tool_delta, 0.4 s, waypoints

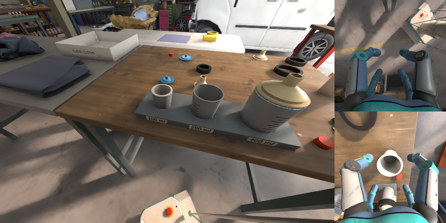R 590 126 328, -1 100 1, 44 1 -90, 95, tips 0 -54 123, 54 0 123, 0 54 123, -54 0 123. L -453 32 38, 0 100 0, 93 0 36, 58, tips 0 35 123, 35 0 123, 0 -36 123, -36 0 123. Base. Head -21 46. Camera 249, 0 72 69, 100 0 0

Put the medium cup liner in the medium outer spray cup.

R500500504500501500499t500500500i501500500m500500500r500500500 L501499501500500500499t500500500i500500500m500500500r500500500 B500500500
